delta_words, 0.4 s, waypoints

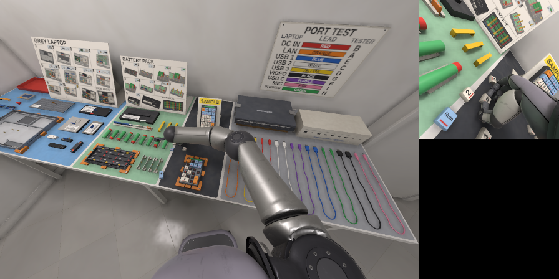R -150 615 465, 0 100 -1, 15 1 99, 7, tips 14 24 91, 15 50 92, 5 37 61, -8 34 54. Base. Head -8 52. Camera 618, 0 79 61, 100 0 0

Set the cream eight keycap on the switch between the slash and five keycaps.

R right 10 up 38 near 27 tipaway 0 close 7t501503499i500496498m500500496r500500496 B500500500
